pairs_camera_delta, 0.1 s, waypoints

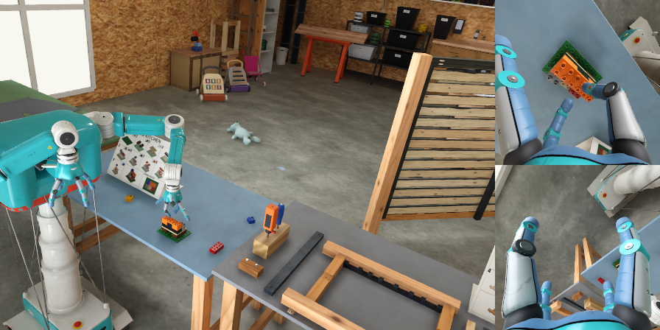R -568 97 1243, -10 89 45, 57 -32 76, 126, tips 0 -73 123, 72 0 123, 0 72 123, -72 0 123. L -341 217 1730, -11 89 45, -56 32 -76, 22, tips 0 18 123, 96 0 109, 0 -18 123, -96 0 108. Base. Camera 1129, 10 -89 -45

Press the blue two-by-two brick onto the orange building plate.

R: position x=-1 y=+0 z=+0 rotation rx=+0.0 ry=+0.0 rz=+0.0 | L: position x=+0 y=+0 z=+0 rotation rx=+0.1 ry=-0.4 rz=-0.2 grip=-1 thumb thumb_x=+0 thumb_y=+0 thumb_z=+0 index index_x=+0 index_y=+0 index_z=+1 middle middle_x=+0 middle_y=+0 middle_z=+0 ring ring_x=+0 ring_y=+0 ring_z=+0 | base forward=+1 left=+0 turn_left=+0.0
